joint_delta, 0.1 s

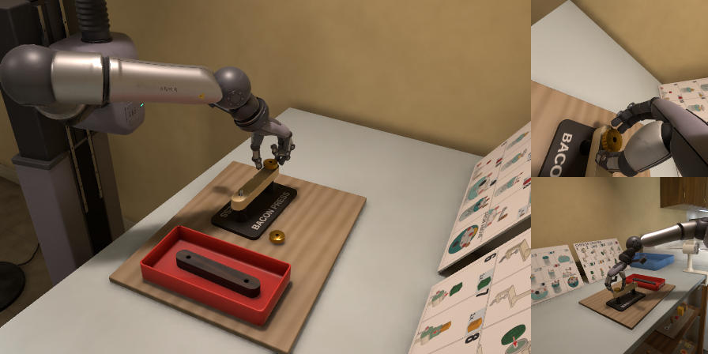R joints 144 53 39 106 -53 -44 -17, 499 -148 92, -1 -1 -100, 67 74 -2, 35, tips 13 16 104, 20 63 105, 5 63 105, -8 34 55. Torso joints 666. Base. Camera 682 -907 559, -20 81 -54, 97 26 3

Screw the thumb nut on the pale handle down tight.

R330484657328674280034501t500500500i500500500m500500500r500500500 B500500500
